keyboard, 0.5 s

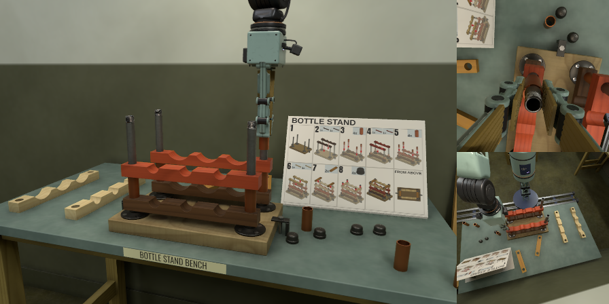R 98 147 928, -1 100 -1, -29 -1 -96, 27. Base. Camera 412, 0 23 97, 100 0 0

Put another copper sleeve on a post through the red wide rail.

> f27 z16
